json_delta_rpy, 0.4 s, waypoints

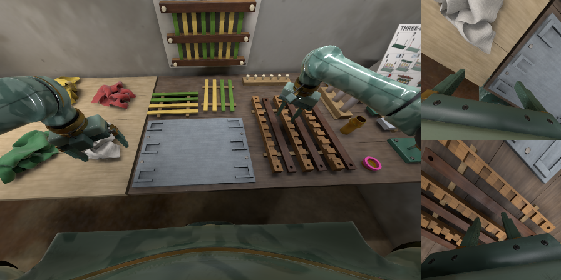R 529 -319 99, 0 0 -100, 61 79 0, 45. L 376 323 128, 0 0 -100, 39 -92 0, 110. Base. Camera 152 -2 519, 54 -2 -84, -3 -100 0

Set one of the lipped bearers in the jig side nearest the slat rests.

{"right": {"position": {"x": 29.9, "y": -37.3, "z": -1.8}, "rotation": {"roll": -0.3, "pitch": 0.0, "yaw": 30.7}}, "left": {"position": {"x": 0.1, "y": -0.5, "z": -0.7}, "rotation": {"roll": 0.1, "pitch": 0.3, "yaw": -0.6}}, "base": {"forward": 0.6, "left": 0.6, "turn_left": 0.0}}
